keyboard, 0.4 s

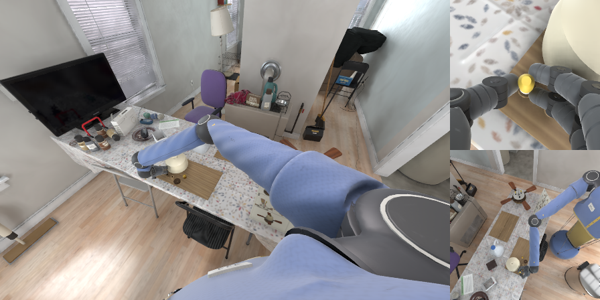R -465 901 659, -10 79 60, 99 0 16, 9, tips 0 -17 176, 15 13 177, -15 16 178. Base. Head -23 46. Camera 1699, 0 72 69, 100 0 0

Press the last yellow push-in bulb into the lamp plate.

> r17 w1 x9 thumb 0 2 -1 index 0 -2 0
